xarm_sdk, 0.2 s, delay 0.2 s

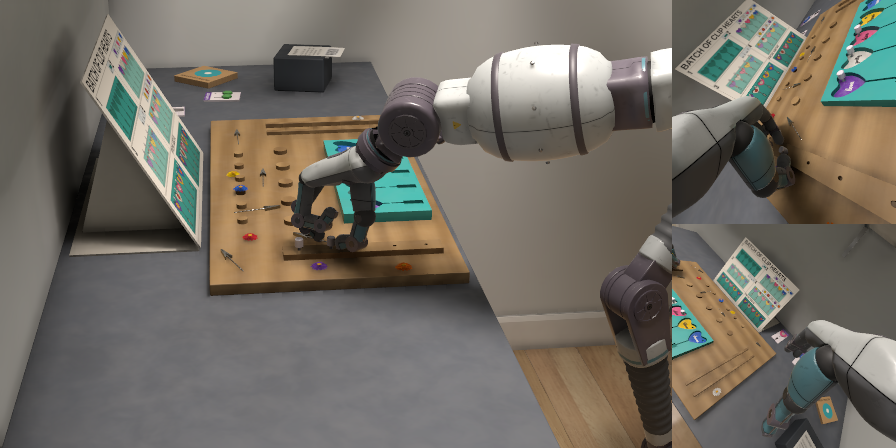R 537 -547 283, 0 0 -100, 100 0 0, 119, tips 21 -14 152, 30 130 154, 6 130 155. L 872 81 33, 15 0 -99, -46 89 -7, 9, tips 25 -37 133, 26 -80 135, 9 -54 92. Camera 1542 1374 696, -43 -81 -40, -88 47 0
right.set_servo_cartesian([537.3, -546.5, 283.2, 180.0, 0.0, 90.0])
right.set_gripper_position(850)
right.move_thumb(21.3, -13.5, 151.9)
right.move_index(30.0, 129.6, 153.6)
right.move_middle(5.7, 130.3, 154.5)
left.set_servo_cartesian([872.3, 80.7, 32.7, -176.0, 7.9, -152.0])
left.set_gripper_position(67)
left.move_thumb(24.6, -37.0, 133.0)
left.move_index(26.0, -79.5, 135.1)
left.move_middle(8.9, -54.1, 92.3)

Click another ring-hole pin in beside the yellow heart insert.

right.set_servo_cartesian([537.4, -546.6, 283.0, 180.0, 0.0, 90.0])
left.set_servo_cartesian([872.2, 80.8, 32.7, -176.0, 7.9, -152.0])
left.set_gripper_position(0)
left.move_thumb(24.6, -43.0, 132.9)
left.move_index(26.5, -71.8, 135.1)
